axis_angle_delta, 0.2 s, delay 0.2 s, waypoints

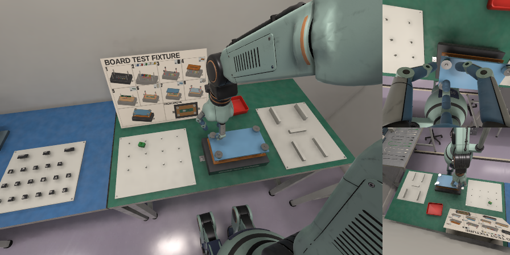R 357 60 152, -1 0 -100, -39 -92 1, 42, tips 0 -29 146, 25 15 147, -25 14 147. Base. Head -10 56. Camera 50 198 643, 55 -10 -83, -17 -98 0

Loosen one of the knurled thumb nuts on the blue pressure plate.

position: 0.1 0.0 -1.0; rotation: 0.00 -0.03 -1.00 22.2; gripper: 4.2; thumb: 0.0 0.0 0.0; index: 0.0 0.0 0.0; middle: 0.0 0.0 0.0
base: -0.1 0.0 0.0
